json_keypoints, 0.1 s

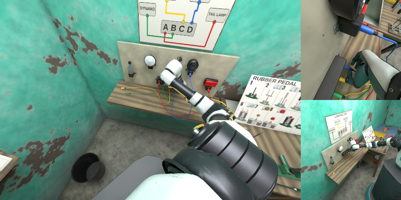R 386 -577 89, 45 -10 -89, -78 -52 -34, 10, tips 18 29 107, 18 65 108, 6 44 74, -10 40 63, -22 40 57. Base. Head -41 48. Camera 69 -57 639, 48 -43 -77, -65 -76 2
{"arm": {"points": [331.8, -566.0, 195.6, 397.7, -569.5, 94.2, 374.1, -585.4, 83.9], "thumb": [17.5, 28.9, 106.6], "index": [17.8, 64.9, 107.7], "middle": [5.8, 43.6, 73.7], "ring": [-9.8, 40.2, 63.0], "little": [-22.0, 39.6, 56.9]}, "base": [0.0, 0.0, 0.000], "head": [-0.709, 0.839]}

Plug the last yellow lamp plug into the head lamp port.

{"arm": {"points": [323.4, -561.9, 212.6, 389.2, -565.3, 111.2, 365.6, -581.1, 100.9], "thumb": [17.5, 28.6, 106.5], "index": [17.4, 65.0, 107.6], "middle": [5.8, 43.7, 73.3], "ring": [-9.8, 40.2, 64.1], "little": [-21.4, 39.7, 58.0]}, "base": [0.1, -0.1, 0.000]}
